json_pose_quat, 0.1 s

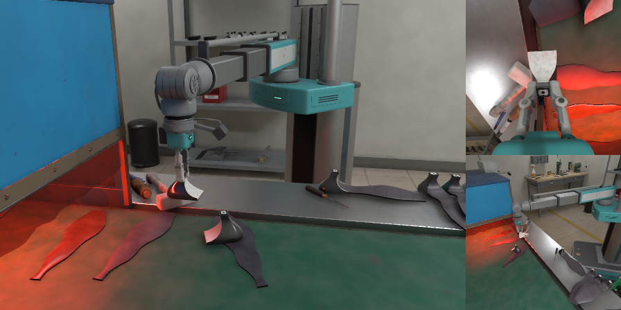R 736 495 93, 0 0 -100, 73 68 0, 16. Camera 1093 1232 407, -52 -79 -32, -83 55 -1
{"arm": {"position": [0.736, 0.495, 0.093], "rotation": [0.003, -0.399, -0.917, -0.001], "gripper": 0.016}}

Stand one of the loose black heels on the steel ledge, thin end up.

{"arm": {"position": [0.681, 0.480, 0.093], "rotation": [0.004, -0.398, -0.917, 0.000], "gripper": 0.001}}
